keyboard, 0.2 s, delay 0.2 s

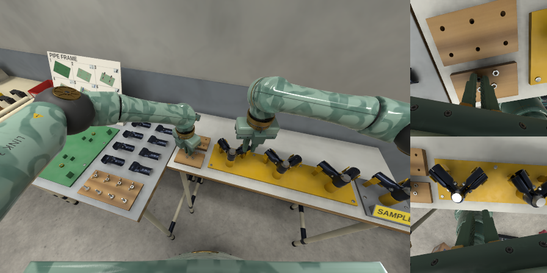R 145 421 305, 0 100 0, 100 0 0, 15. L -71 558 383, 0 100 0, 75 0 -66, 9. Base. Head 0 50. Camera 584, 0 77 64, 100 0 0

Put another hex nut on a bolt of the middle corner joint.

L> r15 x9
